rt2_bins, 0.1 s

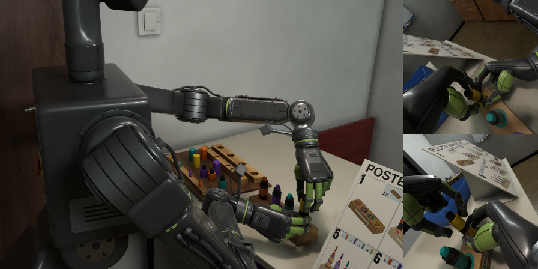R 528 28 822, 95 12 -28, 12 -99 0, 17, tips 15 30 124, 23 62 125, 6 62 125, -10 43 56, -22 42 51. L 535 32 866, 0 1 -100, 16 99 1, 32, tips 15 -23 124, 23 -71 126, 6 -70 126, -10 -41 60, -22 -40 55. Base. Camera -63 -747 1405, 35 87 -36, 93 -37 2

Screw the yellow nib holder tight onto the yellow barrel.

0 128 128 128 128 128 128 249 128 128 128 128 128 128 128 128 128 128 128 128 128 128 128 128 128 128 128 128 163 171 128 128 128 128 128 128 128 128 128 128 128 129 128 128 129 128 128 128
